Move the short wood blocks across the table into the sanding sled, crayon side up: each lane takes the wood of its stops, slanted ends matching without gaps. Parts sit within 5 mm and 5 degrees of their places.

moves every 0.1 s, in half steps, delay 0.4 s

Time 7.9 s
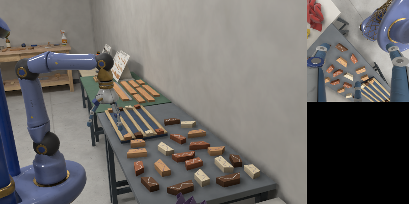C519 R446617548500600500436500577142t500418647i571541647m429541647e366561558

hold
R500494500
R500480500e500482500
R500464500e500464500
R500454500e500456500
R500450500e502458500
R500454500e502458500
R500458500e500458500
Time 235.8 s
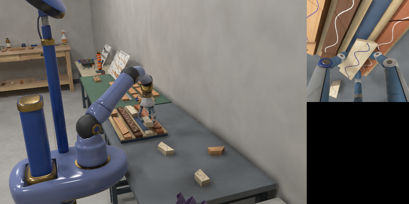C519 R480676701500600499594501533059t500463651i533520651m468519650e463588625

hold
hold
hold
hold
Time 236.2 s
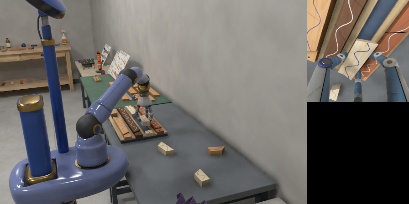C519 R476676704500600500594501534059t500463651i533520651m468519650e461590628

R500498498
hold
R500500498
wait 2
B500502500
B500508500
B500516500
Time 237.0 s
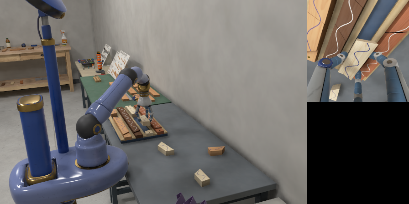C519 R476676704499600500594500534059t500463651i533520651m468519650e461590628

R500500502 B500525500
B500532500
B500538500
B500542500
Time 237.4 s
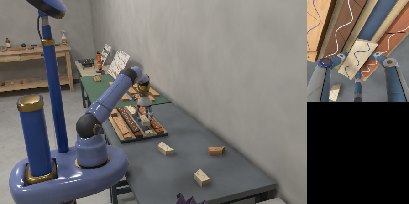C519 R476676705499600500594500534059t500463651i533520650m468519650e461590629

B500543499
B500543499
B500541500
B500537500
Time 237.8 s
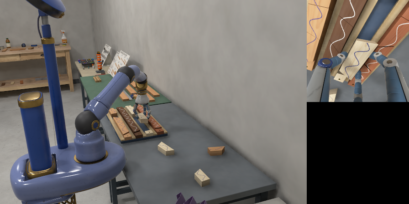C519 R472676718499600500594500534059t500463651i533520650m468519650e456590641

B500530500
B500523500
B500514500
B500506500
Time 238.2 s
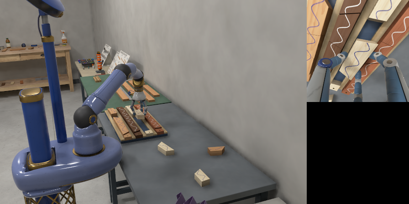C519 R466676733499600500594500533059t500463651i533520650m468519650e450590658

hold
hold
R500498500
hold
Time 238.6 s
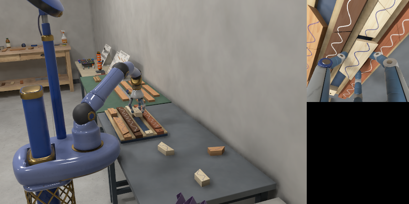C519 R462676745500600500594500533059t500463651i533520650m468519650e447590668

hold
R502510500501500502500
R503522503
R503532503
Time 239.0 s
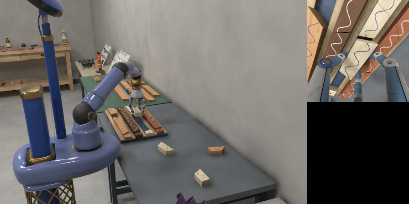C519 R462676745499600500594500533059t500463651i533520650m468519650e447590668

R500536500
R499524498
R500506500502500500500
hold
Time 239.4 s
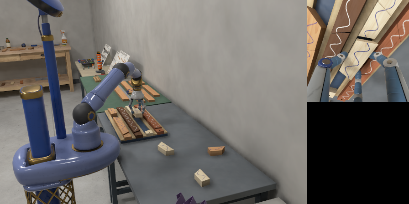C519 R463678745498600501594501533059t500463651i533520650m468519650e448591669

hold
hold
hold
R498498500
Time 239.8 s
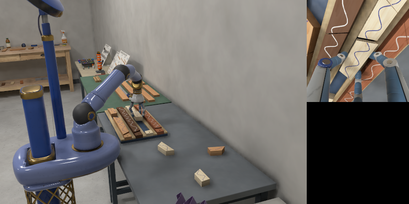C519 R463684745498600501594501533059t500463651i533520650m468519650e448593669

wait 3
R500500502
R499502504
R499510504
R500514502
R500514502
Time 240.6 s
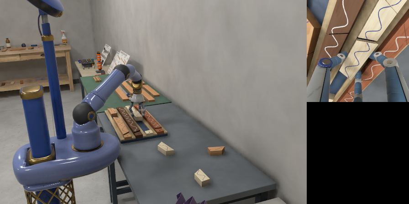C519 R463683745498600501594501533059t500463651i533520650m468519650e448593669

R499510504
R499506504
R500504502
hold
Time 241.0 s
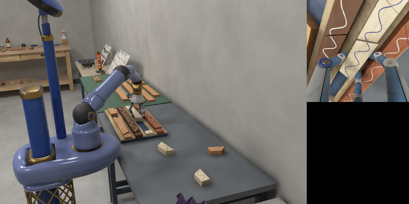C519 R462685746498600501594501533059t500463651i533520650m468519650e448595670

R498502500
hold
hold
R500500500t500504500i499498500m501498500
